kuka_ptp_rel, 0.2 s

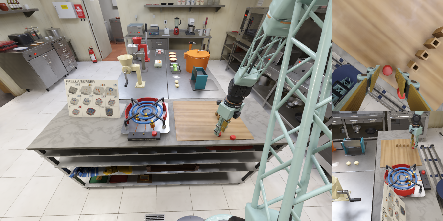R joints 17 34 128 -1 18 -47, 596 -177 56, 0 0 -100, 50 -87 0, 50. Torso joints 169. Camera 64 208 726, 74 -2 -67, -3 -100 0

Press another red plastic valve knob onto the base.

PTP_REL {A1 -0.03, A2 0.61, A3 0.12, A4 -0.05, A5 -0.73, A6 0.08}
